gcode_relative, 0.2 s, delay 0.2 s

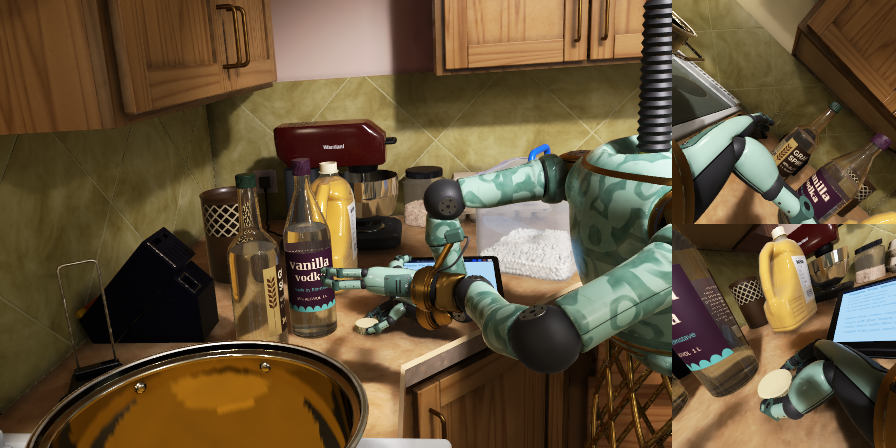R 438 -317 928, 91 2 -40, 2 -100 0, 27, tips 13 12 104, 13 66 105, 5 37 61. L 455 -121 1120, 31 -95 0, -95 -31 0, 81, tips 13 31 89, 18 -110 90, 4 -110 91. Camera 514 840 1448, -2 -97 -26, -100 4 -7

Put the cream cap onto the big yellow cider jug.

T1 G91 G1 X-2.2 Y-7.0 Z21.9 A0.0 B0.0 C0.0 S11.2
T1 M100 (middle) 0.0 0.0 -1.0
